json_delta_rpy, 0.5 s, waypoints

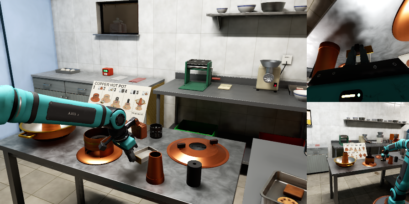R 557 64 60, 39 1 -92, -2 100 0, 13. Camera 14 -687 591, 64 72 -29, 75 -66 0

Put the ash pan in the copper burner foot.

{"arm": {"position": {"x": -114.1, "y": 5.3, "z": 36.1}, "rotation": {"roll": 0.0, "pitch": -0.1, "yaw": 6.4}, "grip": 0.00}}
